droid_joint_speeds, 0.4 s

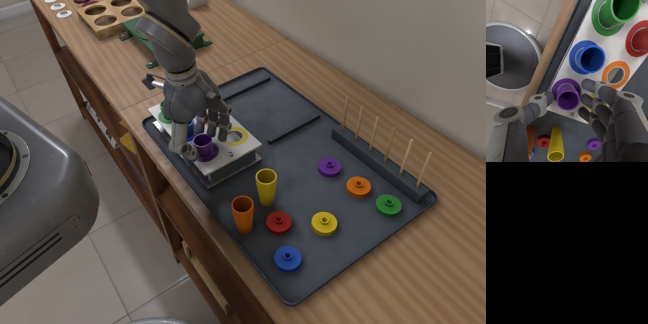R joints -9 44 4 130 -75 4 75, 457 86 94, 10 1 -100, 98 15 10, 49, tips 0 -37 176, 30 34 178, 0 35 178, -30 34 178. Torso joints 936. Camera 50 -412 690, 50 47 -73, 63 -77 -6

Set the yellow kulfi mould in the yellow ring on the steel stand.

[0.70, -0.17, 0.55, 0.08, 0.18, 0.39, -0.75, 0.65, 0.000, -0.006, 0.000, 0.000, 0.007, 0.000, 0.000, 0.004, 0.000, 0.000, 0.006, 0.000, 0.000]
